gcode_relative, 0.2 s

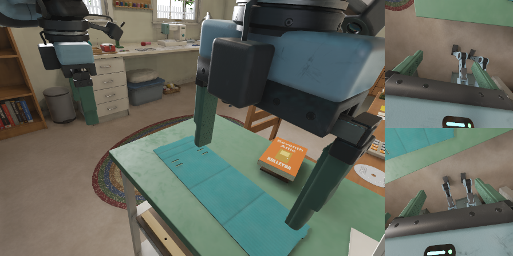R 430 37 303, 0 0 -100, 0 -100 0, 110. L 342 363 251, 0 0 -100, 0 -100 0, 110. Base. Camera 300 -43 429, 53 67 -52, 81 -59 7

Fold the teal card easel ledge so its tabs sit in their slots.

M100 (base) 6.3 33.1 0.3
